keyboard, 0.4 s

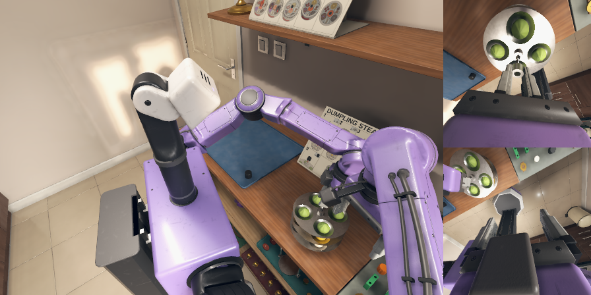R 233 465 249, 0 100 0, 32 0 -95, 94. L 262 644 448, -23 97 6, -25 0 -97, 23. Base. Camera 863, -7 66 75, 99 10 0

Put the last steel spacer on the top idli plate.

L> d1 f16 s1 x23
